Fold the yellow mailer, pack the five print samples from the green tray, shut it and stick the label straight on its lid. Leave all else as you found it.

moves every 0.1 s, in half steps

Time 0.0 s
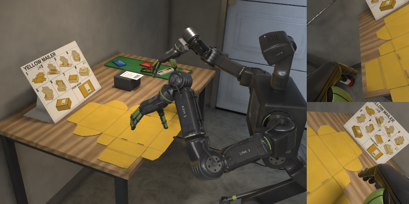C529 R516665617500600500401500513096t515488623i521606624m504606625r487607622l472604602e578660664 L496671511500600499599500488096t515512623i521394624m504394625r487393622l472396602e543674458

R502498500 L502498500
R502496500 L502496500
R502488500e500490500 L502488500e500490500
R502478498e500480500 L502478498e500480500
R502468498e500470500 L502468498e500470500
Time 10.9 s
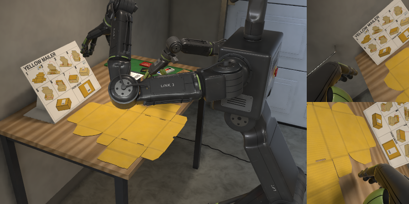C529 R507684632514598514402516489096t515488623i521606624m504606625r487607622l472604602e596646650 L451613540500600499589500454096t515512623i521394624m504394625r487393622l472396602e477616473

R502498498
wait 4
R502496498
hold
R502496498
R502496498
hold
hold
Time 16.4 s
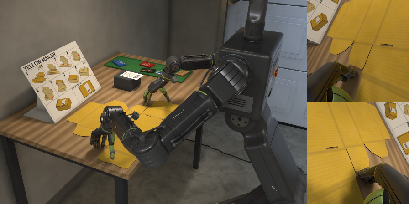C529 R507709632513598514402515489096t515488623i521606624m504606625r487607622l472604602e598655645 L452711524497598481549485414096t515512623i521394624m504394625r487393622l472396602e497648445

hold
hold
L500500498
L500502500
L502504500
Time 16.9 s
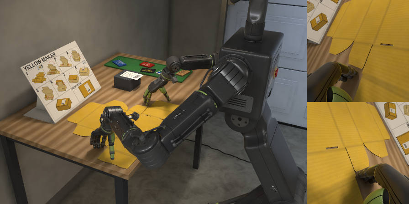C529 R507709632513598514402514489096t515488623i521606624m504606626r487607622l472604602e598655645 L452711524497598481549485414096t515512623i521394624m504394625r487393622l472396602e497648445

L502504500
L502504498
R502504498m500502500
hold
Rm500503499 Lm500498500
hold
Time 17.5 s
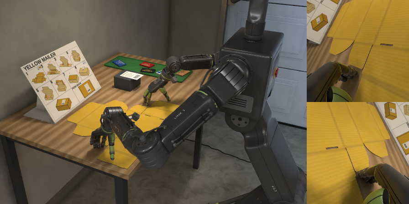C529 R507709632513598514402515489096t515488623i521606624m504606625r487607622l472604602e598656645 L452711524496598482549486414096t515512623i521394624m504395625r487393622l472396602e497648445

R506502494500500496500 L508504500496500498500
R511502485 L520502501
R521500479500500494500 L534502502496502496500
R535500480 L546502496m502499501
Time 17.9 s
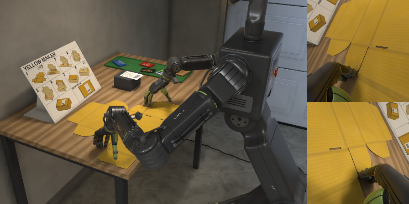C529 R509709630515598514402516489096t515488623i521606624m503610624r487607622l472604602e599656645 L456711524497598481549484414096t515512623i521394624m502391625r487393622l472396602e498649444

R549500483m502498501 L557502491496500498500m502501501
R559502487498498498500 L567502489m503502501
R559502489m501496501 L565504489498500498500m503504501
R553502491m501495501 L557504491m502505501
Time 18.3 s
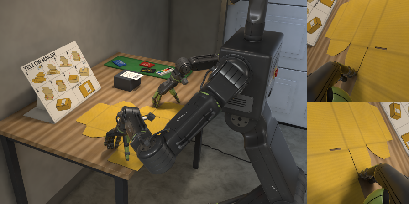C529 R521709627514598514402516489096t515488623i520605624m504610625r487607622l472604602e608654647 L468711522496598480550485415096t515512623i520395624m504391625r487393622l472396602e501648439

R536502494 L540504494498500496500i502499500
Ri502501500m501495502 L520504497m501505501
R506500498
Rm500495502 Li502499500
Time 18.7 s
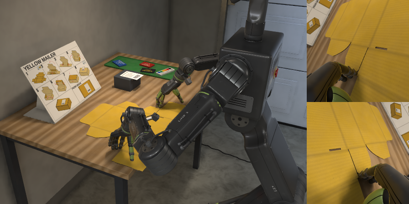C529 R523709627514598514402516488096t515488623i521605625m505608625r487607622l472604602e612652647 L471711522497598481550484415096t515512623i520395624m505393625r487393622l472396602e502648438

Rm500495501
R502488498i502502499 L506496498i502498499m500504501
R498462498i502503499 L506482500
R499448478498504502500m499500500 L498466500500502498500i502498499
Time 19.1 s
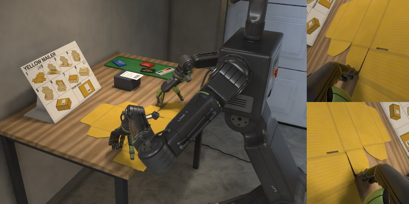C529 R523704626515598513402516489096t515488623i522605625m505603626r487607622l472604602e611651648 L471709522498598480549483415096t515512623i522394624m505396626r487393622l472396602e502648437

R509460442493514510500m499502499 L484456495504506498500m499499500
R518476417489522513500i499501500m499503499 L473464489508510494500i499500500m499498499
R521482407489524515500 L463478482512514493500
R517488405491522516500i499499500m500501500 L457486480516516493500
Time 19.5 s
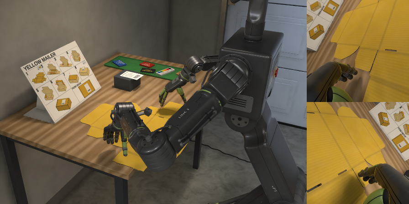C529 R526699608506600505400506503096t515488623i522606624m504606625r487607622l472604602e613656645 L465703519501599487541488410096t515512623i521393624m504395625r487393622l472396602e501642435

R511494404491522514500 L455488480517516491500i499501501m500499500
R501504406493518512500 L455490480517516491500
R489516409497512510500e467562436 L455490482516516493500
R479526411500510508500e462560430 L457490482516516493500
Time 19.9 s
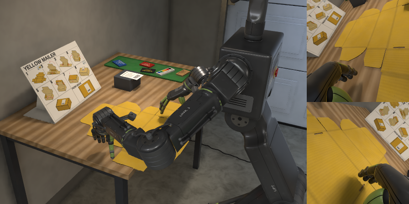C529 R524702587498600501401498516096t515488623i521606624m504606625r487607622l472604602e609669633 L454701515507600499530497405096t515512623i521394624m504394625r487393622l472396602e501639433

R475530413500510508500e460558424 L457490484516516493500
R478526421502508508500e468548430 L463492486516514493500
R485520439502504506500e475534445 L473492489512512495500
R492512462500502504500e486520465 L484492493508508498500
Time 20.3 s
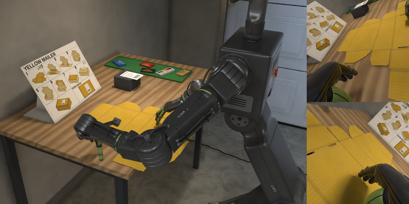C529 R519708571493600502402493521096t515488623i521606624m504606625r487607622l472604602e601680619 L447700512512599509520506402096t515512623i521394624m504394625r487393622l472396602e499641436

R499504484e495508486 L496496500
hold
hold
hold
hold
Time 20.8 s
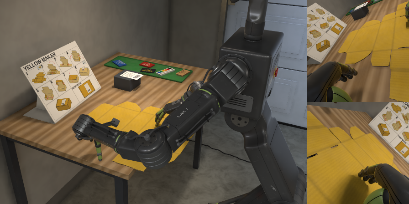C529 R519708570493600501402492521096t515488623i521606624m504606625r487607622l472604602e601681617 L446699513512599509520507402096t515512623i521394624m504394625r487393622l472396602e499642437

hold
R502500504
hold
hold
hold
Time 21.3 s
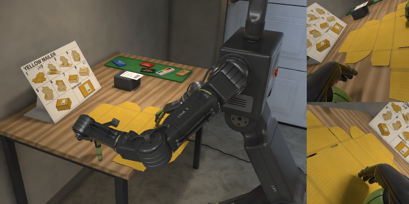C529 R519708571493600501402492521096t515488623i521606624m504606625r487607622l472604602e601680617 L446699513512599509520507402096t515512623i521394624m504394625r487393622l472396602e499642437

Lt516512495i502490496m500486497r498485494l497494496
Lt516519491i503493497m500484495r497485494l496496497
Lt516517491i503494497m501484495r497485493l495496497
Lt516509492i502494497m501485493r498486491l496496497
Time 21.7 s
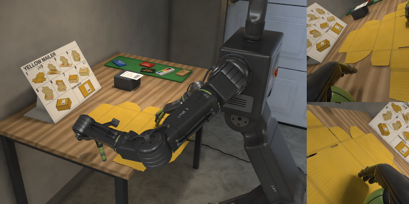C529 R519708571493600501402492521096t515488623i521606624m504606625r487607622l472604602e601680617 L446699513512599509520507402096t533528616i523390622m504376620r484376615l468394601e499642437

Lt517504494i501493497m500485492r498486491
Lt515502495m500486492r499487490
Lt512501496i500494496m500490494r499488489l499496497
Lt514500494i500494496m500493495r499491491l499496496
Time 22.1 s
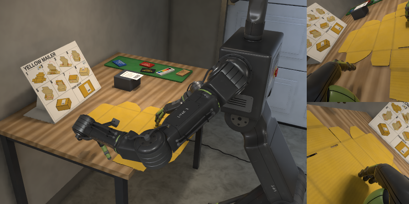C529 R519708571493600501402492521096t515488623i521606624m504606625r487607622l472604602e601680617 L446699513512599509520507402096t552530610i524381618m504359611r483359601l466390598e499642437

Lt515499493i501493495m500494496l499496496
Lt514500493i501491493m500495497l499496496
Li501490493r500499499
Lt508499496i501489491m500497498
